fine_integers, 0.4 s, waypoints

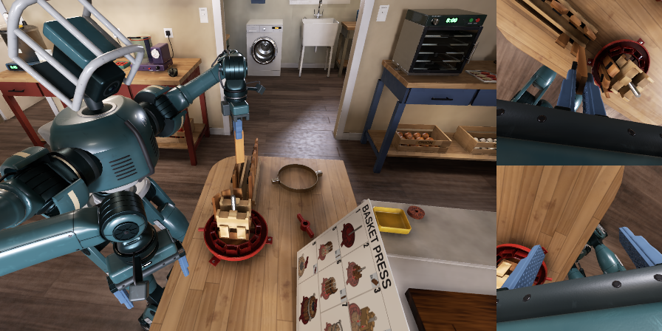R 385 -272 1003, 1 1 -100, -57 -82 -1, 106. L 357 205 1091, -1 1 -100, 64 -77 -1, 11. Base. Camera 665 -440 1504, -31 73 -61, 93 38 -2
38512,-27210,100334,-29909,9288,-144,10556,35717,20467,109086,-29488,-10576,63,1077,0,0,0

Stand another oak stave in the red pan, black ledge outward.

38494,-27203,100330,-29901,9284,-132,10556,42278,14455,105627,-31450,-236,70,0,-20,1,0
